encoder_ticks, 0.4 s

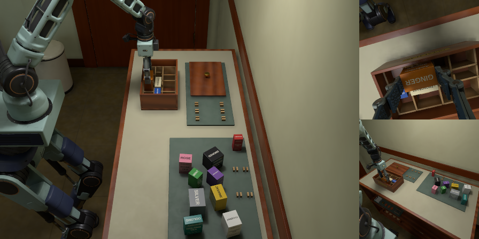R joints -35 38 8 100 -8 42 48, 415 332 122, 1 0 -100, 1 100 0, 66. Torso joints 369. Base. Camera 528 -906 1077, 1 71 -71, 100 -1 1
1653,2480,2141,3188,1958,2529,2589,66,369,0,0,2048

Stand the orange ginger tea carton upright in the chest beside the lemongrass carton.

1649,2503,2136,3190,1954,2501,2592,56,369,0,0,2048
